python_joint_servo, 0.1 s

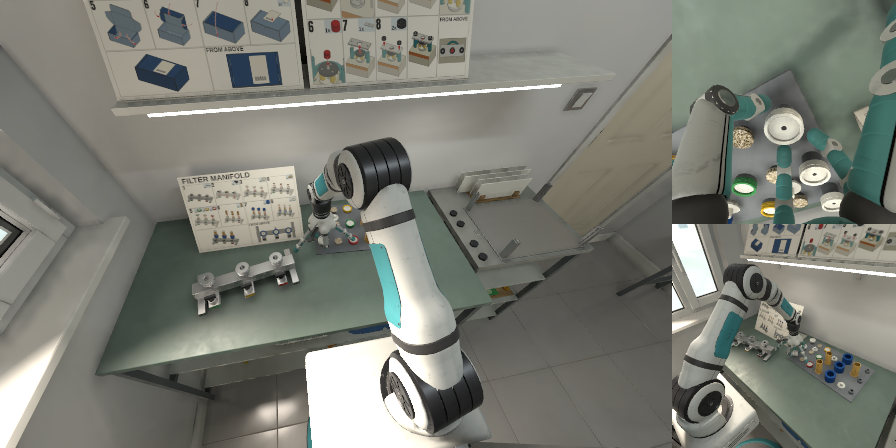R joints -12 43 96 0 41 8, 612 119 42, 0 0 -100, 100 7 0, 54, tips 0 -35 146, 113 -36 129, 21 28 147, -20 29 147, -113 -37 129. Torso joints 713. Base. Camera 20 174 817, 65 -12 -75, -18 -98 0
arm.servo_j([-0.211, 0.744, 1.681, 0.003, 0.716, 0.135])
arm.gripper.move(0.054)
arm.move_thumb(0.000, -0.035, 0.146)
arm.move_index(0.113, -0.036, 0.129)
arm.move_middle(0.021, 0.028, 0.147)
arm.move_ring(-0.020, 0.029, 0.147)
arm.move_little(-0.113, -0.037, 0.129)
torso.move(0.713)
base.move(0.000, 0.000, 0.000)

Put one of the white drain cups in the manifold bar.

arm.servo_j([-0.210, 0.746, 1.680, 0.003, 0.713, 0.135])
arm.gripper.move(0.053)
arm.move_middle(0.020, 0.027, 0.147)
arm.move_ring(-0.020, 0.028, 0.147)
